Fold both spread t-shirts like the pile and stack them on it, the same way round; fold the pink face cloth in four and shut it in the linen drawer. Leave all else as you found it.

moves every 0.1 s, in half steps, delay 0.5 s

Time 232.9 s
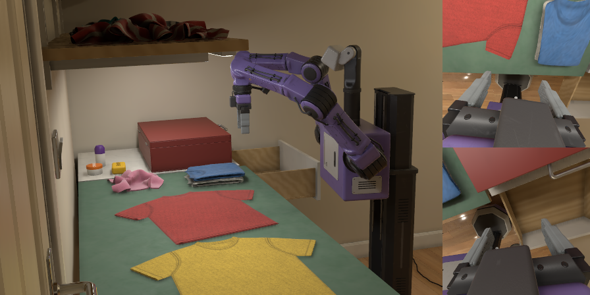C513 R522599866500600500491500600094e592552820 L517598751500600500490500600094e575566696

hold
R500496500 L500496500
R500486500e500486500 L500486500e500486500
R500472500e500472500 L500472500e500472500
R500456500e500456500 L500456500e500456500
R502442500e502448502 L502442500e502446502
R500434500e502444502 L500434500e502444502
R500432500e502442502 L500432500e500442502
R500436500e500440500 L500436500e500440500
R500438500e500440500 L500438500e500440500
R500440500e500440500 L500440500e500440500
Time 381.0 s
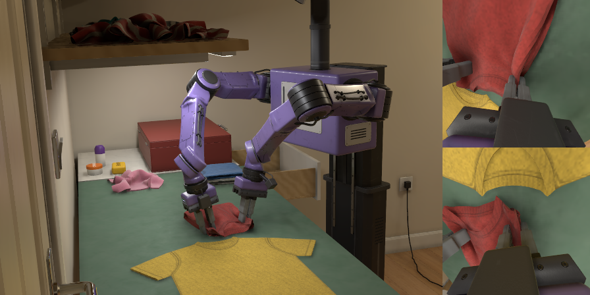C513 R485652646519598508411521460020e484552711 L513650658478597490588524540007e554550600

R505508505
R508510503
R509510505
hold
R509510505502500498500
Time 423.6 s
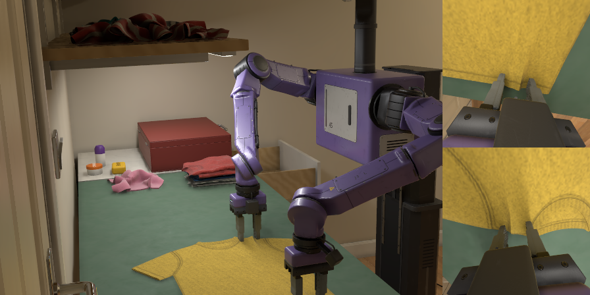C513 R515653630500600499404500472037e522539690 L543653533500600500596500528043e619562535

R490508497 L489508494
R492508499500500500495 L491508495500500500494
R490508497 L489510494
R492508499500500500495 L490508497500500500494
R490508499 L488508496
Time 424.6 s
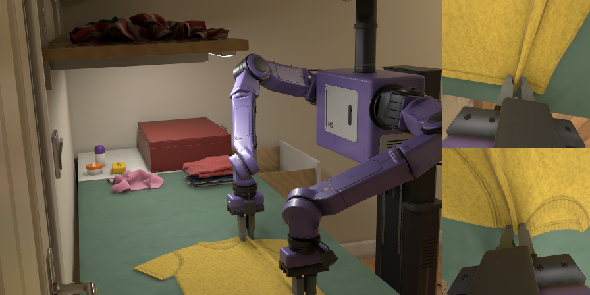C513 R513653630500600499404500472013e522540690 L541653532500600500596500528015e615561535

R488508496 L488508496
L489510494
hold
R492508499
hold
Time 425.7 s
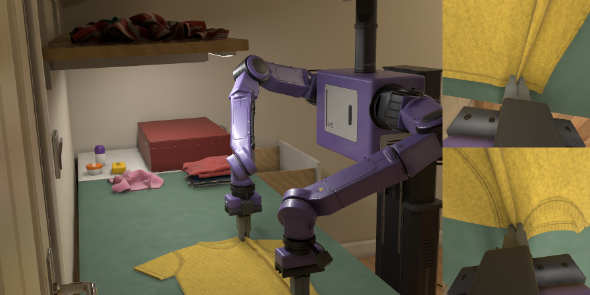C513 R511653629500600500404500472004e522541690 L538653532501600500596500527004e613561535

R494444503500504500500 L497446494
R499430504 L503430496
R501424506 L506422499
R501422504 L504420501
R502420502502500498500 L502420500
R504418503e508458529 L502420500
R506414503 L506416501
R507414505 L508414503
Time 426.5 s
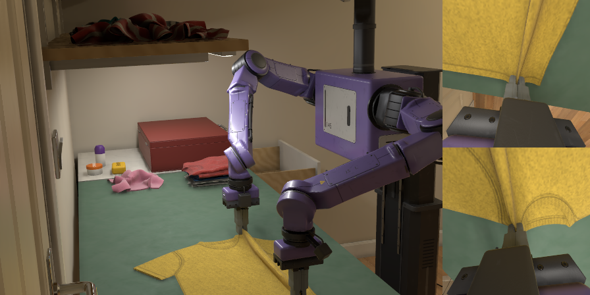C513 R510644630500600500404500474004e523534693 L538645531499600500596500527004e617560535

R509412505500502500500 L509412505
R511412506 L509412505
R513414506 L512414504
R513418506 L513418506500502500500
R511442506 L512442504
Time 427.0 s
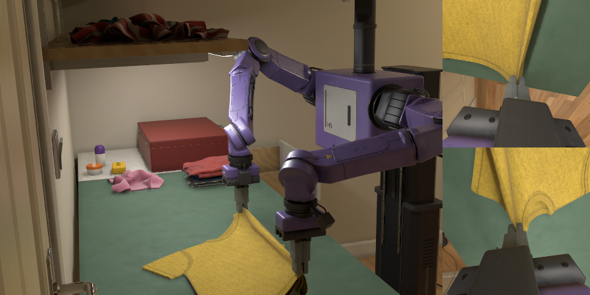C513 R511628630500600500404500474004e525525699 L539628531499600500596501527004e622558535

R508466503 L506468503
L502488500
R500496500
hold
hold
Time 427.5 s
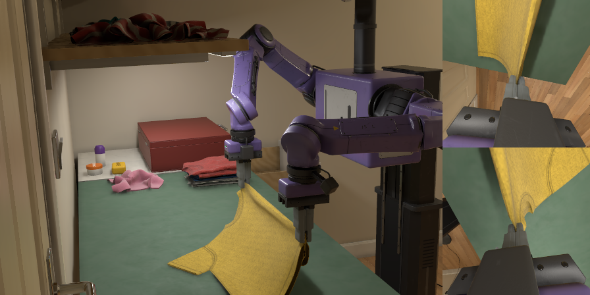C513 R513611631500600500403500474004e529516704 L541611532499600500596501527004e626557536

hold
hold
hold
R500500502
R500500502
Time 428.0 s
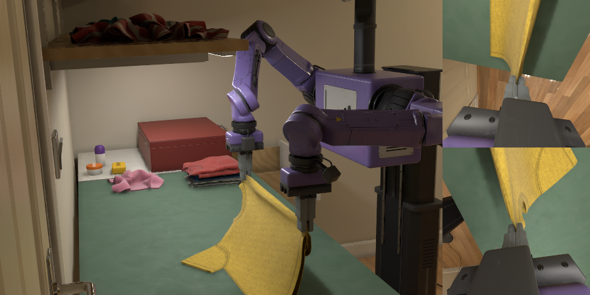C513 R514608631500600500403500474004e529515704 L541609532499600500596501527004e626557536

hold
hold
hold
hold
hold
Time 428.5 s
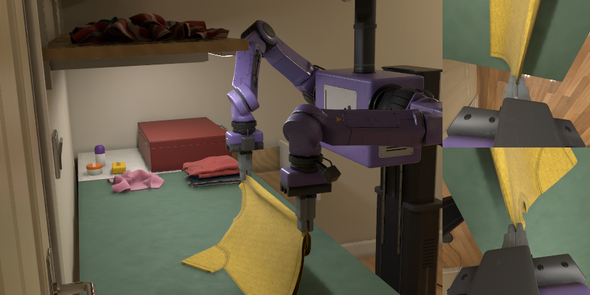C513 R514608631500600500403500474004e529515704 L541609532499600500596501527004e626557536

hold
hold
hold
hold
hold
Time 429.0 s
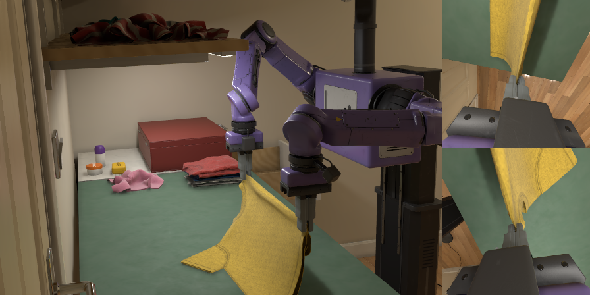C513 R514608631500600500403500474004e529515704 L541609532499600500596501527004e626557536

hold
R517470508 L513466510498500498500
R534438517500498500500e520466531 L528436518
R547416525e530452545 L543412526
R554410530e534452549 L552408529
R558414534e538452550 L554412534
R556420536502502500500e537456552 L554420534500502498500
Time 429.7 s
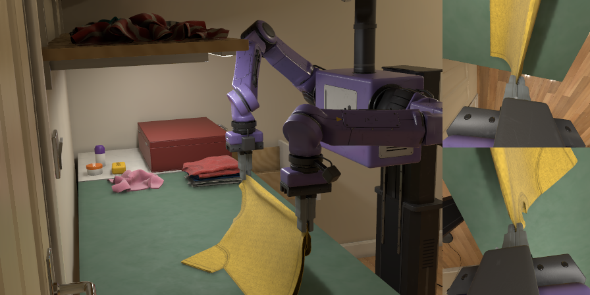C513 R514608632500600500403500474004e530514705 L542608532499600500596500527004e626557536

R551428539e537462552 L547426537
R547434543 L543432540
R541440552 L538438550
R538442560 L532440559
R534446573 L528444573500502498500
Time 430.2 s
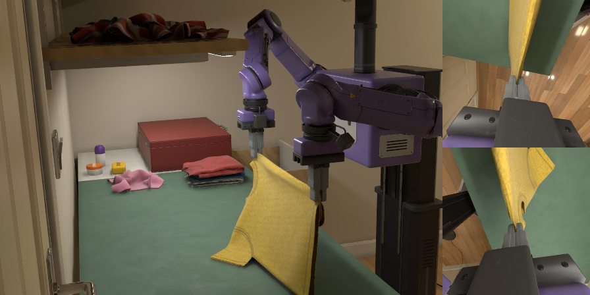C513 R523592636500600499404500473004e535507712 L550593537499600500596501527004e631559537

R531450583500502498500e521492594 L525448582
R528454591e503510607 L522452592
R523458598e488528613 L517458597500502500500
R515466599e480544612 L513466599
R509476598502502500500e483550609 L506474600
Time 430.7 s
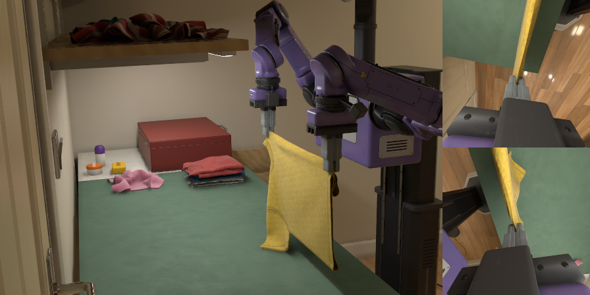C513 R533579647499600500403499474004e544499727 L558579548500600500597500526004e634559537

R501484595e484556601 L501484595
R497490593e491556594 L497490593
R494494590e498558589 L494494590
R492498588e500564585 L494496590
R490498587e507566582 L492498588
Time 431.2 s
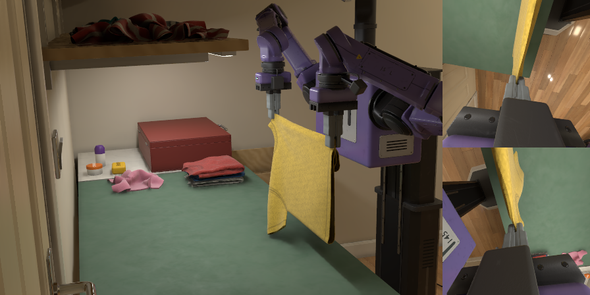C513 R537571664500600499403500475004e543502745 L562571564500600499597501525004e631556537

R488500587e513566579 L490498587
R488500585e514572575 L490498585e442460508
R488500585e517574569 L488498585
R486498583e519576565 L488500583
R486500583e520578559 L486500583
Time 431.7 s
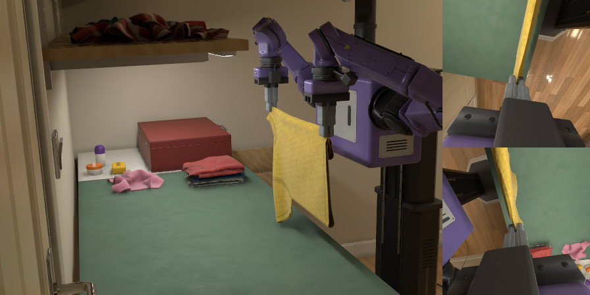C513 R537569682500600499403499476004e542513764 L561569582500600499597500525004e624548537

R485500581e523578554 L487500581
R485500579 L485500579
R483500576 L483500576
R484500570 L484500570
R487502551 L489500551502502500500
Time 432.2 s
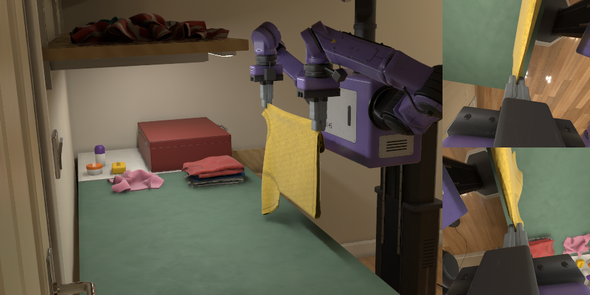C513 R534569699500600499403500476004e545528779 L559569599500600499597500525004e613539539

L494500529
hold
hold
hold
hold
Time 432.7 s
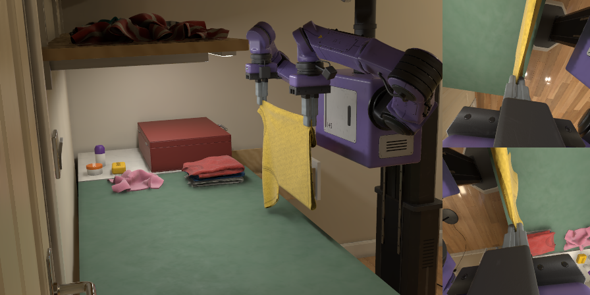C513 R531569714500600499403500476004e550543789 L556569614500600499597500525004e601531544

L500500502
hold
hold
L500500500
hold
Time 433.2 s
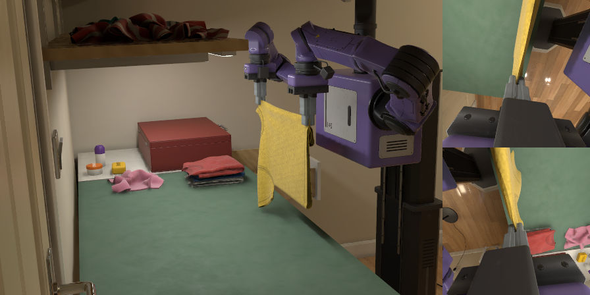C513 R531569716500600500403500476004e552546790 L555569616500600500597500524004e598529545

hold
hold
R482510498 L481512493
R463522491 L463524487
R447534487e479502491 L448536483
R439542486e475504489 L440542482e466528499
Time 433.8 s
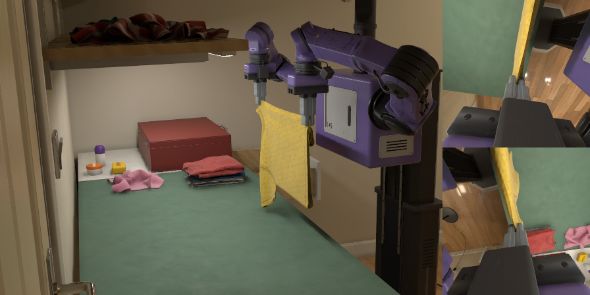C513 R531569716500600500403500476004e552546790 L555569616500600500597500524004e598529545

R437548485 L438546481500500498500e464532499
R437552485500502498500 L438550483
R437556485 L440556484500500498500
R437560485500500498500 L438560483
R437564485 L438564481500500498500
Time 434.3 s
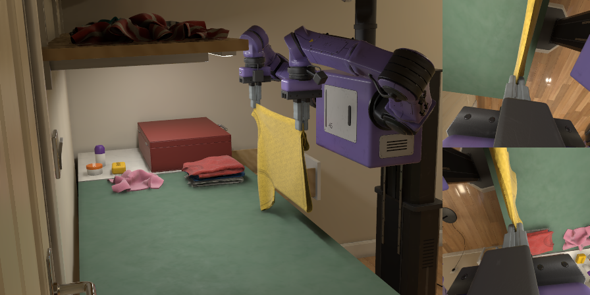C513 R525572715500600500403500476004e550545790 L550573615500600500597500524004e596531545

R435566485 L438568483
R435570485500500500500 L438570483500500498500e465540505
R436572483500500498500 L436572483e463546507
R436574483 L436574483
R434574483500500498500 L434576483500500498500
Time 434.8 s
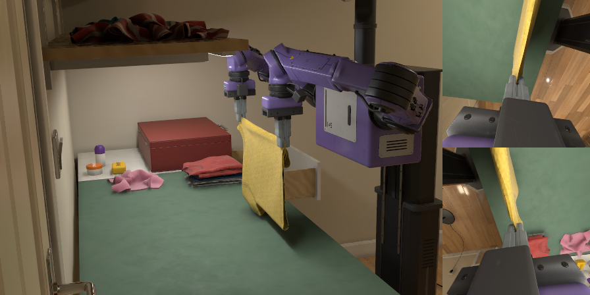C513 R513583712502600501403502476004e545545787 L537583612502600500597498524004e588537546

R433576485 L434576483
R433576485500500498500 L434576483500500498500
R433576485 L434576483e463548517
R437572485500500498500 L438572483500498498500
R453552489 L455552488
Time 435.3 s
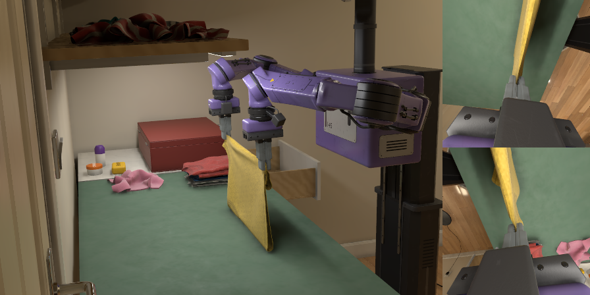C513 R500597708504600501403504476004e538546782 L525597608504600501597496524004e581545547

R475530494 L475530492
R490512499 L490510497
hold
hold
hold
